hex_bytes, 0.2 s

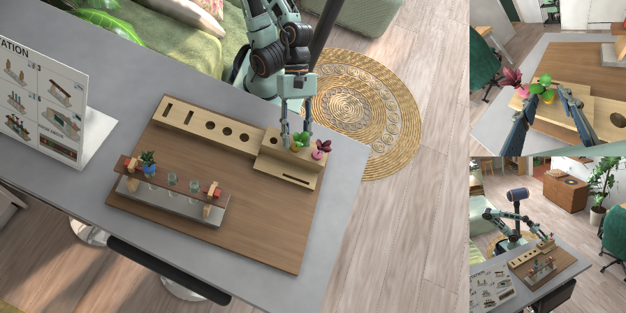R 266 862 486, 12 66 -74, -99 0 -16, 46. Base. Camera 974, 9 89 44, 99 -10 0

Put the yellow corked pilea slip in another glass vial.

7FD806817800800800AA9800800800
